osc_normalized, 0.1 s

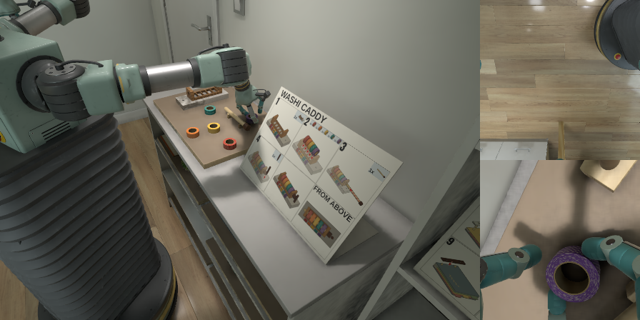R 649 -358 46, 33 -17 -93, -82 43 -37, 46, tips 0 -27 145, 30 13 146, -30 13 146. L 288 445 316, 0 0 -100, 0 -100 0, 142, tips 0 82 147, 71 -41 147, -71 -41 147. Base. Camera -273 -816 650, 67 38 -63, 49 -87 0

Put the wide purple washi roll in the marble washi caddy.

[0.003, 0.008, 0.069, 0.000, 0.000, 0.000, 0.30, 0.000, 0.000, 0.000, 0.000, 0.000, 0.000, 0.000, 0.000, 0.000, 0.000, 0.000, 0.000, 0.000, 0.000, 0.000, -1.00, 0.000, 0.000, 0.000, 0.000, 0.000, 0.000, 0.000, 0.000, 0.000, 0.000, 0.000, 0.000]
